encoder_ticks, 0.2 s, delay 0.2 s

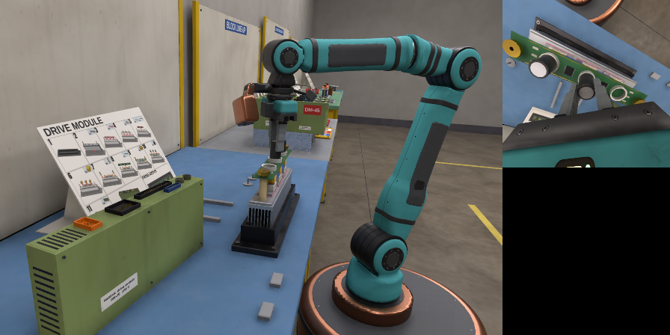R joints -29 -21 115 0 86 -6, 395 186 216, 0 0 -100, -57 82 -1, 28. Camera 297 1130 433, 16 -95 -28, -98 -18 4
1715,1810,3353,2044,3027,1984,28

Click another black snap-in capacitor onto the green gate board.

1719,1810,3367,2049,3012,1979,0
